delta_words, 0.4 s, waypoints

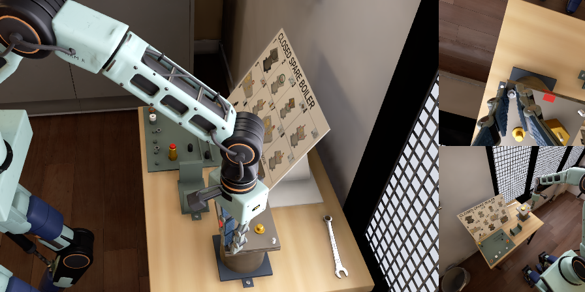R 65 798 540, 1 100 0, -66 1 75, 14. Base. Camera 1735, 3 70 71, 100 -5 0

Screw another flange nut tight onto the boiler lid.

R left 1 up 1 tipaway 0 open 15 B500500500
